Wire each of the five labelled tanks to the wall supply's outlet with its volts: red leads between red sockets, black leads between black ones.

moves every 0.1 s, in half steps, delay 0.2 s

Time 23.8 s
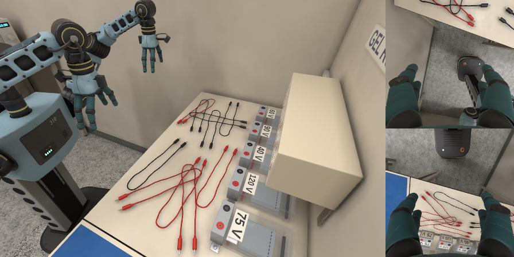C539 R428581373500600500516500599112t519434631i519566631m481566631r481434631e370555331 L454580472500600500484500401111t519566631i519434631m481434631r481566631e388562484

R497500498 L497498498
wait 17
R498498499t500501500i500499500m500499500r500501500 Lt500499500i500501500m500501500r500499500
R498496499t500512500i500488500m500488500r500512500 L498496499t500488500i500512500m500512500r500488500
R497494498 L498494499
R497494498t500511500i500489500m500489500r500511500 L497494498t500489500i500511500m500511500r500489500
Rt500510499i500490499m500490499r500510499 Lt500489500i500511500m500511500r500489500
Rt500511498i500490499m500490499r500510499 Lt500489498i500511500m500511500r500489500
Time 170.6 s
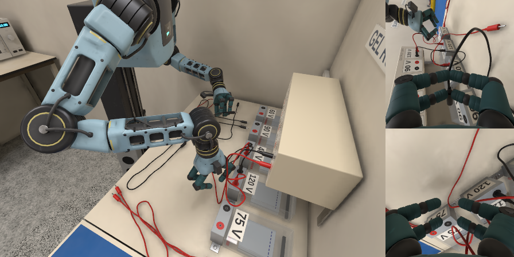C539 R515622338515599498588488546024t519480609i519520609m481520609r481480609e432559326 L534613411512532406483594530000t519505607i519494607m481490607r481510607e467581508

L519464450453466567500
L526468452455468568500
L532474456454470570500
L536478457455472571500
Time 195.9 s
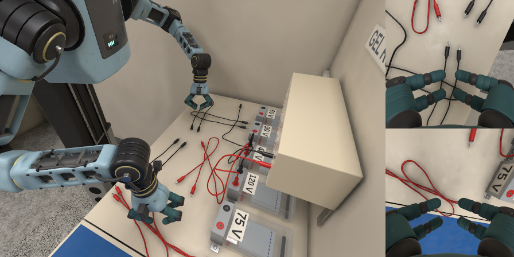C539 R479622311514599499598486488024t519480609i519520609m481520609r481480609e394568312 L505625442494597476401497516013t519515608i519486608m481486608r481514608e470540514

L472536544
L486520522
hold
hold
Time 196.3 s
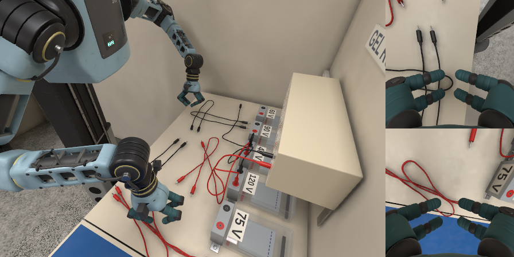C539 R479622312514599499598485488024t519480609i519520609m481520609r481480609e394568312 L497630455490595472406501535014t519516609i519485609m481485609r481515609e461535521

hold
L495534496502502501500
L494564495
L494572495e524534478
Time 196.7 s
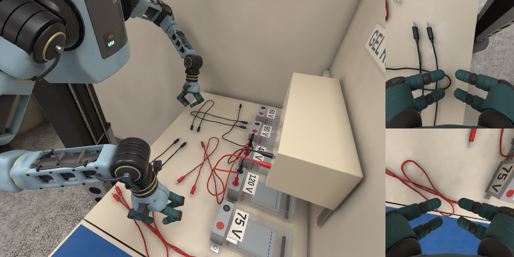C539 R479622311514599499598486488024t519480609i519520609m481520609r481480609e394568312 L496631457490595472406500535014t519516609i519485609m481484609r481515609e461535521

R500500500 L497556498
L497536500
L497524500
L497514500
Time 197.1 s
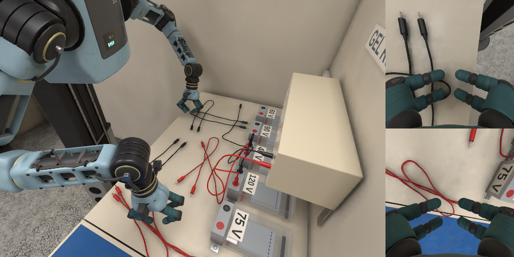C539 R479623311514599499598486488024t519480609i519520609m481520609r481480609e394568312 L495642456489596473407499536014t519516609i519485609m481484609r481515609e464541517

hold
hold
Lm500500501r500501501
Lm500500502
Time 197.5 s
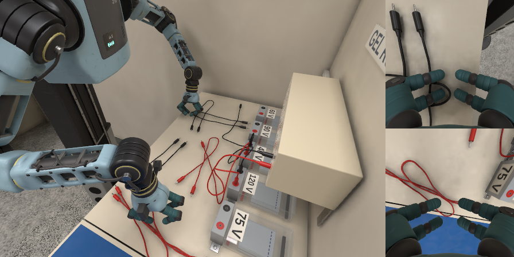C539 R479622311514599499598486488024t519480609i519520609m481520609r481480609e394568312 L495645456489596473407500536014t519516609i519485609m481485608r481515608e465542516

Lt500495500i500505501m500504502r500496502
Li500505500m500504501r500496501
L497504500t500495500i500505500m500504501r500496501
Lt500495500i500505500m500504501r500496501
Lt500495500i500505500m500504501r500496501
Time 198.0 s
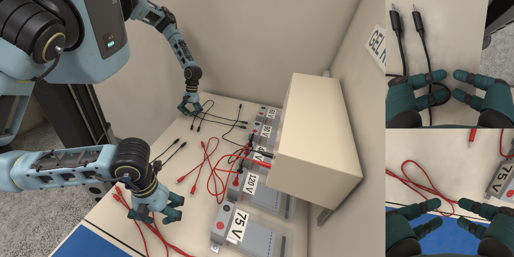C539 R479623311514599499598486488024t519480609i519520609m481520609r481480609e394568312 L495645456489596473407500536007t519512609i519488609m481488608r481512608e465542516

Lt500495500i500505500m500504501r500496501
Lt500495500i500505500m500504501r500496501
Lt500495500i500505500m500504501r500496501
Lt500494499i500506499m500500501r500500501
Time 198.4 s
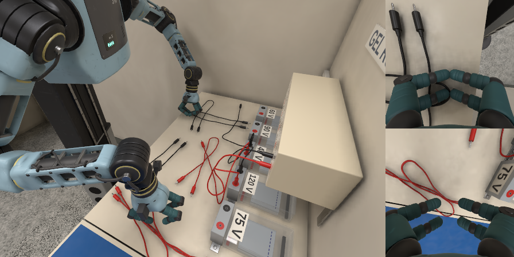C539 R479623311514599499598485488024t519480609i519520609m481520609r481480609e394568312 L495645456489596473407500536000t519507609i519493609m481492608r481508608e465542516

Li500507499m500499501
Lt500494495i500509493m500507496r500493496
Lt500488488i500518482m500515488r500485488
Lt500483481i500524470m500522478r500478478
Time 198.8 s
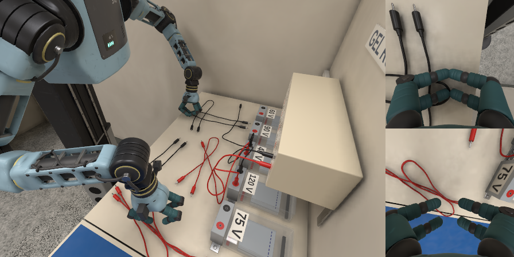C539 R479623311514599499598485488024t519480609i519520609m481520609r481480609e394568312 L495645456489596473407500536000t519505612i519493612m481492608r481508608e465542516

Lt500482480i500525468m500522476r500477475
hold
Lt500484483m500520478r500478476
Li500524469
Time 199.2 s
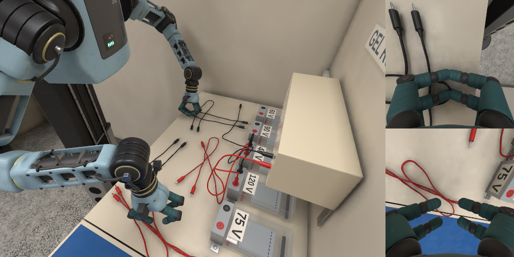C539 R479622311514599499598485488024t519480609i519520609m481520609r481480609e394568312 L495645456489596473407500536000t519503609i519495610m481496606r481506607e465542516

hold
L500502500
L500488500
L500454500
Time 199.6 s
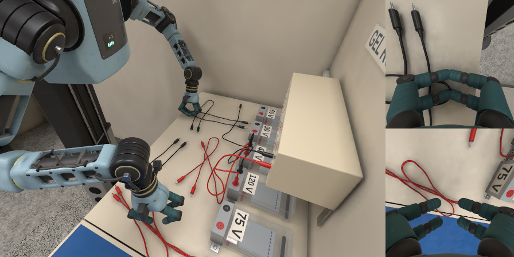C539 R479622311514599499598485488024t519480609i519520609m481520609r481480609e394568312 L495645456489596473407500536000t519503609i519495610m481496607r481505607e465542516

L504410498499496502500
L515370493500490500500
L527346487500486500500
L544330478500482500500
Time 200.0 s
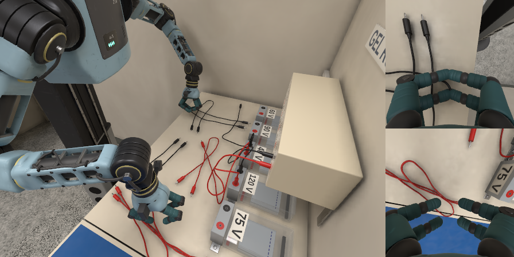C539 R479623311514599499598486488024t519480609i519520609m481520609r481480609e394568312 L495639456489596473407500535000t519503609i519495610m481496607r481505607e463539518

L557326473499478502500
L565330469499476502500m500521477
L563342472499474502500
L552364476500474500500
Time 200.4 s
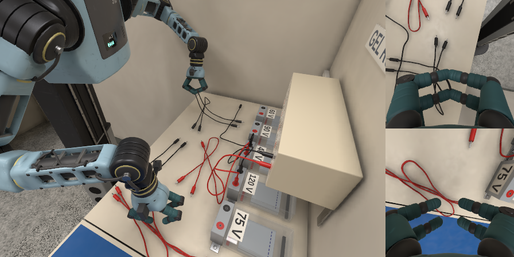C539 R479622311514599499598485488024t519480609i519520609m481520609r481480609e394568312 L504608453493596472403500524000t519503609i519495610m481495607r481505607e460529523

L536388484500474500500
L520412490500474500500e507476500
L509430494500474500500
L504444498500474500500
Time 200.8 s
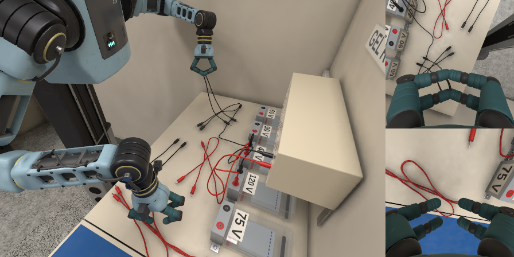C539 R479623311514599499598486488024t519480609i519520609m481520609r481480609e394568312 L512587450497596471401500511000t519503609i519495610m481496607r481505607e463525522

L503456500500474500500
L502462501500474500500
L502468501500474500500
L503470500500474500500
